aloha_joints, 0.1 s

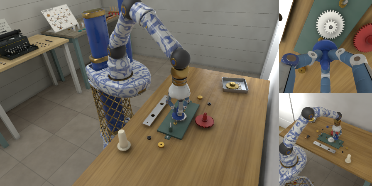R joints 4 35 2 88 -1 57 -23, 575 -20 934, 0 0 -100, 93 37 0, 12, tips 0 -15 145, 12 7 145, -12 7 145. Torso joints 516. Base. Camera 1027 -524 1504, -68 46 -57, 60 79 -8
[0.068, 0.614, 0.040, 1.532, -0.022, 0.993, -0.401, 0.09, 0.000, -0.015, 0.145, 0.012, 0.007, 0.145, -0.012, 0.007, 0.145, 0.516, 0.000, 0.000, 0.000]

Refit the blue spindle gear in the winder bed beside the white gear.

[0.075, 0.592, 0.039, 1.583, -0.023, 0.974, -0.409, 0.00, 0.000, -0.006, 0.141, 0.000, 0.000, 0.138, 0.000, 0.000, 0.138, 0.516, 0.000, 0.000, 0.000]
